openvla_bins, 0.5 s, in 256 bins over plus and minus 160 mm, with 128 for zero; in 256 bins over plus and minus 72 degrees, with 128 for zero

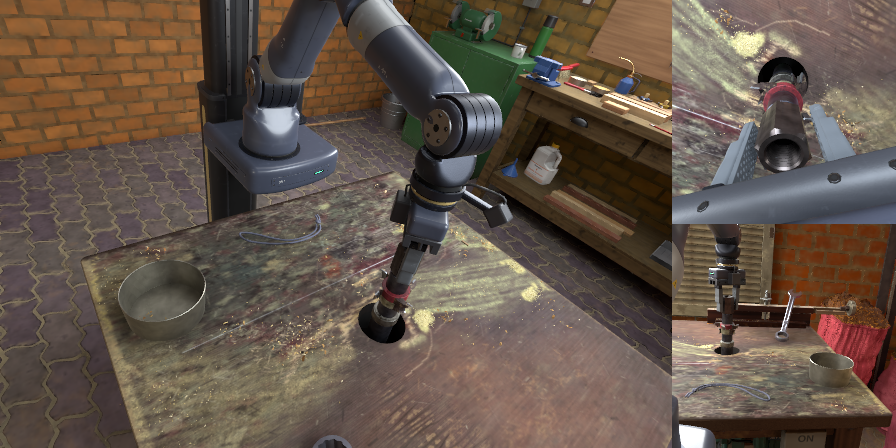R 107 59 558, -16 77 62, -22 58 -78, 50. Camera 529, 16 -76 -62

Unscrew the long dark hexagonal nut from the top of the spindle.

128 128 128 128 128 128 0
